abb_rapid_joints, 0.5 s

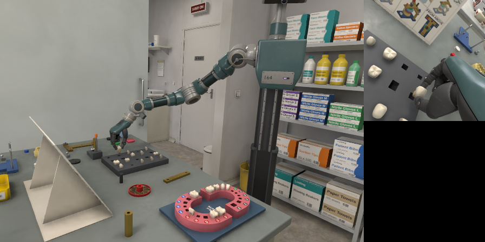R joints -20 49 34 65 62 -44 -17, 325 -690 73, 0 -1 -100, 87 -49 1, 7, tips 15 31 124, 15 62 125, 7 44 69, -10 40 61, -21 40 55. Torso joints 906. Base. Camera 1257 -6 459, -92 -34 -21, -36 93 4
MoveAbsJ [-20.4,48.6,33.8,65.0,62.3,-43.6,-17.3], vmax, fine, tool0;
g_MoveTo 7.1;
Set_thumb [15.1,31.0,123.6];
Set_index [15.4,62.1,124.8];
Set_middle [6.6,44.2,69.0];
Set_ring [-9.9,40.3,60.8];
Set_little [-20.6,39.8,54.6];
Set_torso [906.1];
Set_base [0.0,0.0,0.0];

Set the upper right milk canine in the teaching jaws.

MoveAbsJ [-20.4,46.7,26.8,84.0,55.5,-48.8,-9.2], vmax, fine, tool0;
g_MoveTo 0.0;
Set_thumb [15.7,37.8,121.7];
Set_index [16.2,55.0,122.9];
Set_middle [6.6,44.2,64.0];
Set_ring [-9.8,41.7,56.4];
Set_little [-20.7,39.8,51.9];
Set_base [0.0,0.1,0.0];
